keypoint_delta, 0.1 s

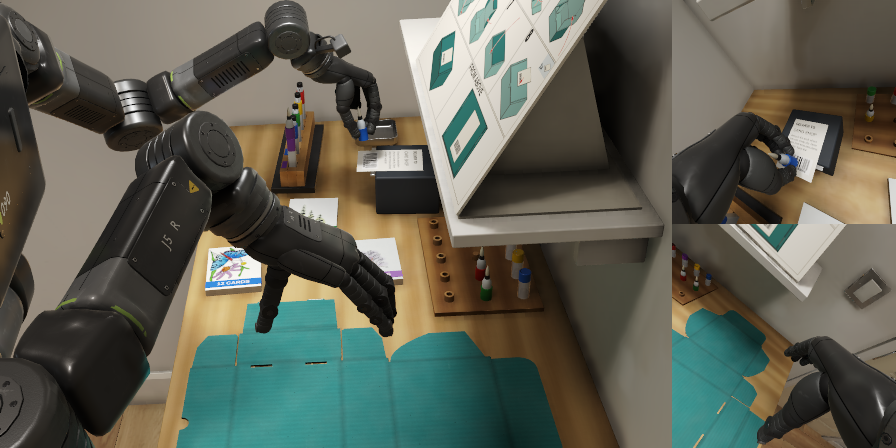R -40 545 681, 0 100 0, 100 0 9, 96, tips 15 -12 123, 21 106 124, 4 106 125, -13 107 122, -28 104 102. L 12 662 1331, 12 98 -17, -74 -2 -67, 10, tips 15 -34 124, 24 -59 125, 6 -59 125, -10 -41 59, -21 -41 54. Base. Camera 807, -3 54 84, 100 5 0

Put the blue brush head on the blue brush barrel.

R500500500 L468489536503503516483503506t500495498i499502499m500502499r500500500l500500500 B500500500
